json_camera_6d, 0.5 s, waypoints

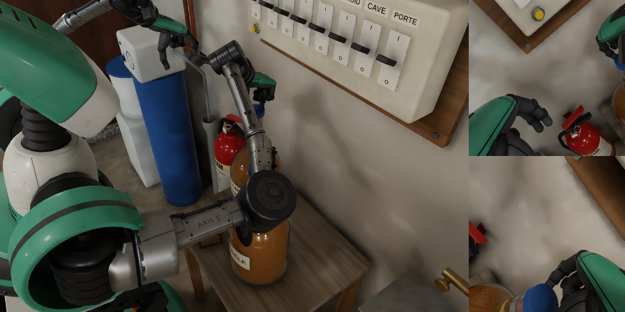R 58 -125 945, 13 77 62, 58 -57 58, 26, tips 15 19 124, 15 75 125, 6 45 63, -10 42 56, -22 42 51. L -150 -260 962, 4 74 67, -84 39 -37, 60, tips 15 -9 124, 24 -84 125, 6 -85 125, -10 -40 66, -21 -39 59. Base. Camera 935, -5 -74 -67
{"right": {"position": [0.058, -0.125, 0.945], "rotation": [-0.802, -0.288, 0.523, 0.583, -0.568, 0.582], "gripper": 0.026, "thumb": [0.015, 0.019, 0.124], "index": [0.015, 0.075, 0.125], "middle": [0.006, 0.045, 0.063], "ring": [-0.010, 0.042, 0.056], "little": [-0.022, 0.042, 0.051]}, "left": {"position": [-0.150, -0.260, 0.962], "rotation": [0.534, 0.550, -0.642, -0.844, 0.386, -0.372], "gripper": 0.060, "thumb": [0.015, -0.009, 0.124], "index": [0.024, -0.084, 0.125], "middle": [0.006, -0.085, 0.125], "ring": [-0.010, -0.040, 0.066], "little": [-0.021, -0.039, 0.059]}, "base": [0.000, 0.000, 0.000]}

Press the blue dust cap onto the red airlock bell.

{"right": {"position": [0.058, -0.116, 0.954], "rotation": [-0.803, -0.286, 0.523, 0.583, -0.561, 0.588], "gripper": 0.011, "thumb": [0.017, 0.045, 0.117], "index": [0.019, 0.048, 0.117], "middle": [0.006, 0.045, 0.063], "ring": [-0.010, 0.042, 0.056], "little": [-0.021, 0.042, 0.051]}, "left": {"position": [-0.149, -0.260, 0.963], "rotation": [0.534, 0.550, -0.642, -0.845, 0.385, -0.373], "gripper": 0.060, "thumb": [0.015, -0.010, 0.124], "index": [0.024, -0.084, 0.125], "middle": [0.006, -0.085, 0.125], "ring": [-0.010, -0.040, 0.066], "little": [-0.021, -0.039, 0.059]}, "base": [0.000, 0.000, 0.000]}
